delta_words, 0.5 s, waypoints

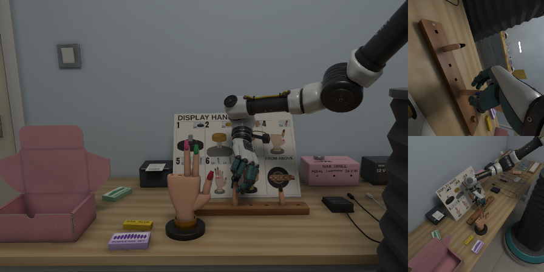R 93 310 847, -41 90 -17, 38 0 -93, 25, tips 15 27 124, 23 67 125, 6 67 125, -10 40 66, -21 39 59. Base. Camera 387, 0 18 98, 100 2 0

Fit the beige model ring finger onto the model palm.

R left 2 up 1 away 2 close 11t500505500i500493500m500492500r499500500l500500500 B500500500
